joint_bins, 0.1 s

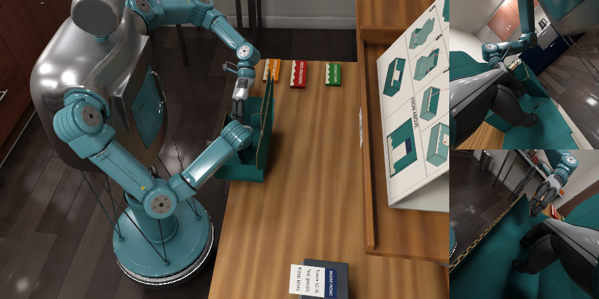R joints 37 13 -39 98 53 -84 -37, 427 -8 877, 1 0 -100, 10 99 1, 37, tips 15 21 124, 21 73 125, 4 72 125. L joints 51 55 -68 104 118 -46 -72, 392 124 899, 0 -38 -93, 1 93 -38, 54, tips 15 -12 124, 21 -80 125, 3 -82 125. Torso joints 329. Base. Camera 622 -919 1977, -18 63 -76, 98 17 -10

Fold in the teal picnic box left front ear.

128 128 128 128 128 128 128 61 128 131 127 128 126 128 128 127 128 128 128 127 131 125 131 132 143 128 128 128 128 128 128 128 128 128 128 128 128 128
